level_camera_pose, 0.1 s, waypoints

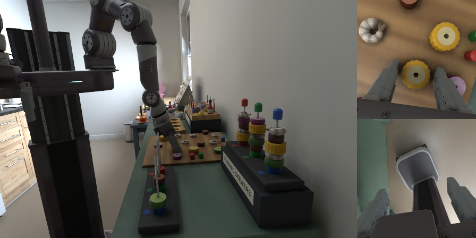R -423 86 451, 0 100 0, -94 0 -34, 94. L -22 285 727, 38 92 8, 20 1 -98, 55. Base. Camera 317, -1 23 97, 100 4 0
R394522363500600500406500466094 L494571432538592508520501402055 B500500500

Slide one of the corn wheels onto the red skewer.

L494571432538592508519501402036
